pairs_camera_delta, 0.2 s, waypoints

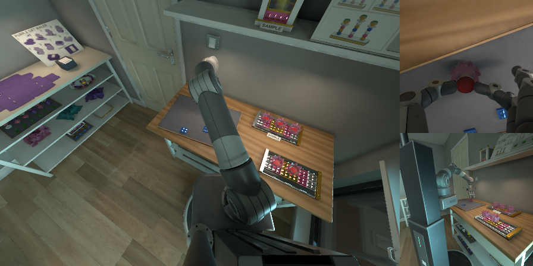R 60 -251 1018, 0 53 85, 71 60 -37, 29, tips 0 -29 158, 30 97 176, 0 24 160, -30 95 176. Camera 824, 0 -53 -85

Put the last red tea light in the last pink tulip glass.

position x=+0 y=+2 z=+3 grip=-14 thumb thumb_x=+0 thumb_y=+4 thumb_z=-2 index index_x=+0 index_y=-2 index_z=+1 middle middle_x=+0 middle_y=-6 middle_z=-2 ring ring_x=+0 ring_y=+0 ring_z=+0
